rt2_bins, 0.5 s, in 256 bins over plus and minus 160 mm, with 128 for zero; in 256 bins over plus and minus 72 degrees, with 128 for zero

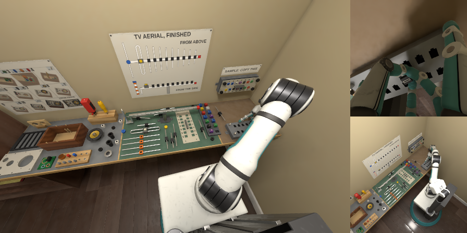R 409 -514 66, -2 2 -100, -100 -8 1, 12, tips 0 -10 141, 94 -30 144, 7 -5 135, -6 23 147, -94 -30 144. Base. Camera 16 167 758, 63 -14 -77, -23 -97 0

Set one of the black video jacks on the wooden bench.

0 128 128 108 128 128 128 233 128 126 131 128 128 128 128 130 131 128 131 132 128 128 128 128 128 128
